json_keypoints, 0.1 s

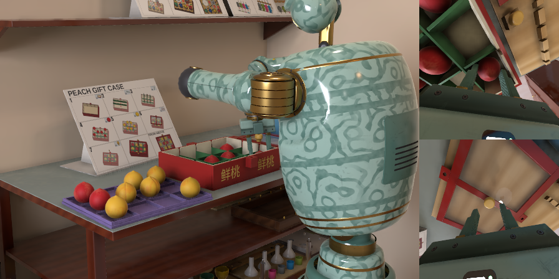R 626 -332 98, 0 0 -100, -71 -70 0, 46. L 418 -96 56, -8 -9 -99, -69 -72 12, 48. Base. Camera -762 1310 523, 69 -69 -22, -70 -71 0
{"right": {"points": [625.7, -332.3, 218.1, 649.6, -309.2, 98.2, 602.4, -355.4, 98.1]}, "left": {"points": [428.0, -85.6, 175.0, 395.1, -120.0, 59.8, 441.5, -71.6, 51.8]}, "base": [0.0, 0.0, 0.000]}

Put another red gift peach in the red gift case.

{"right": {"points": [625.9, -332.0, 217.9, 649.7, -309.0, 98.0, 602.5, -355.1, 97.9]}, "left": {"points": [427.6, -85.0, 172.5, 395.4, -118.7, 57.1, 440.5, -71.7, 49.5]}, "base": [-0.1, 0.0, 0.000]}
